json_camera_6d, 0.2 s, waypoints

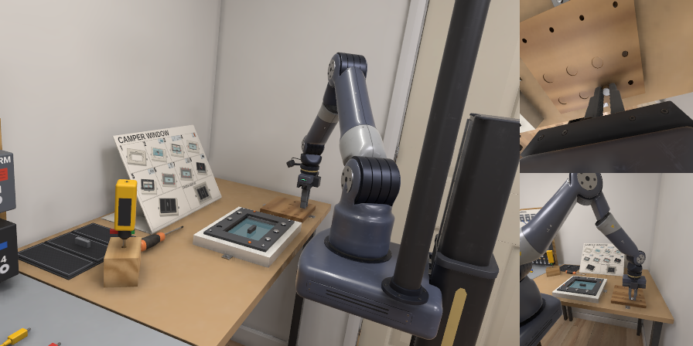R 165 116 1408, -11 96 25, 39 -19 90, 14. Base. Camera 481, 11 -96 -25
{"arm": {"position": [0.165, 0.116, 1.408], "rotation": [-0.914, -0.198, 0.354, 0.389, -0.186, 0.902], "gripper": 0.014}, "base": [0.000, 0.000, 0.000]}

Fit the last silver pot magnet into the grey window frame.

{"arm": {"position": [0.158, 0.083, 1.388], "rotation": [-0.917, -0.196, 0.349, 0.385, -0.194, 0.902], "gripper": 0.000}, "base": [0.000, 0.000, 0.000]}
